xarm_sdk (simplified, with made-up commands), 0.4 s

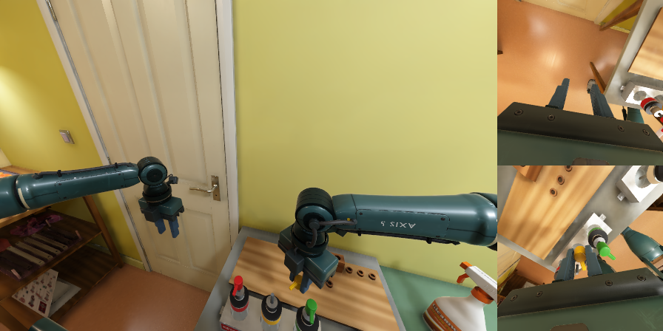R 377 -10 185, 0 0 -100, -61 -79 0, 20. L 402 380 191, 1 0 -100, 1 -100 0, 40. Base. Camera 117 28 588, 86 28 -42, 31 -95 0
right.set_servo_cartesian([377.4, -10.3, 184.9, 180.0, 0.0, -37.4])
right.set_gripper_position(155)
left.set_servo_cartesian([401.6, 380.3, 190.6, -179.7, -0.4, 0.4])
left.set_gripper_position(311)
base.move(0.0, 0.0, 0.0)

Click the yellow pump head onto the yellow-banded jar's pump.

right.set_servo_cartesian([366.3, 12.7, 192.4, 179.8, 0.0, -2.7])
right.set_gripper_position(67)
left.set_servo_cartesian([401.7, 380.3, 190.6, -179.8, -0.4, 0.4])
base.move(-0.2, 0.0, 0.0)
